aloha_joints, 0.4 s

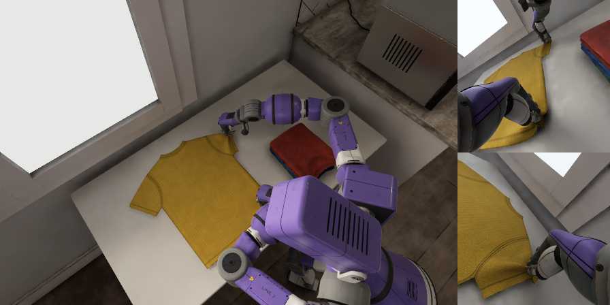R joints 118 76 -94 89 -107 46 -155, 576 -446 33, -1 -2 -100, 100 -7 -1, 0, tips 15 39 125, 21 49 125, 2 47 125, -12 47 122. L joints 105 -12 -93 111 36 -106 101, 331 -203 25, -1 -2 -100, -97 24 1, 0, tips 14 -39 125, 22 -51 126, 5 -50 125, -12 -47 122. Torso joints 308. Base. Camera 340 231 1114, 16 -47 -87, -95 -31 -1
[1.826, -0.215, -1.631, 1.936, 0.629, -1.849, 1.771, 0.00, 0.014, -0.039, 0.125, 0.022, -0.051, 0.126, 0.005, -0.050, 0.125, -0.012, -0.047, 0.122, 2.054, 1.324, -1.637, 1.555, -1.866, 0.801, -2.714, 0.00, 0.015, 0.039, 0.125, 0.021, 0.049, 0.125, 0.002, 0.047, 0.125, -0.012, 0.047, 0.122, 0.308, 0.000, 0.000, 0.000]

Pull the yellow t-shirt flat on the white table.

[1.835, -0.163, -1.592, 1.991, 0.646, -1.814, 1.738, 0.00, 0.019, -0.075, 0.107, 0.019, -0.030, 0.115, 0.005, -0.042, 0.120, -0.012, -0.048, 0.122, 2.107, 1.295, -1.604, 1.578, -1.905, 0.927, -2.655, 0.00, 0.020, 0.072, 0.108, 0.019, 0.030, 0.116, 0.005, 0.038, 0.120, -0.012, 0.047, 0.122, 0.308, 0.000, 0.000, 0.000]
